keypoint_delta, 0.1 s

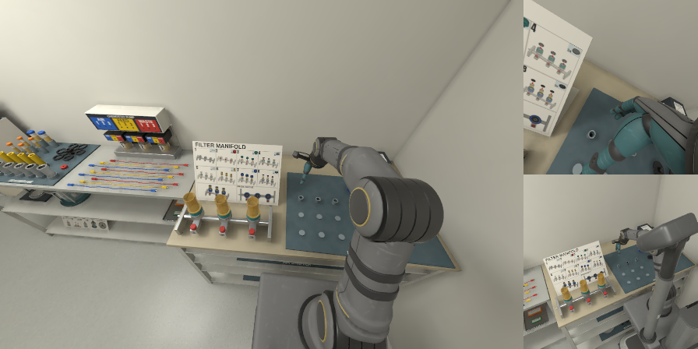R 177 536 495, -24 96 -17, 36 25 90, 81, tips 13 -9 104, 18 87 105, 4 88 106. Base. Camera 1550, 0 73 69, 100 0 0

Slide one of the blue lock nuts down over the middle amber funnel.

R512501500495501505498500504t500500500i500500501m500500500 B500500500
